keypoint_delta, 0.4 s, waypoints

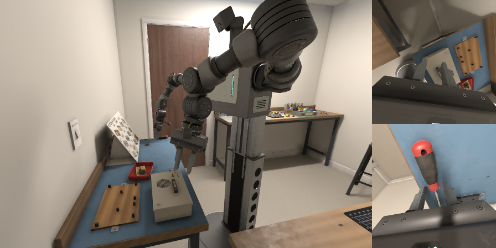R -254 491 1364, -19 98 -4, 23 0 -97, 42. L -11 287 491, -22 97 -12, -90 -15 41, 34. Base. Camera 518, 0 27 96, 100 0 0

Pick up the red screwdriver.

R500512499501499501501499501 L500500500 B500500500
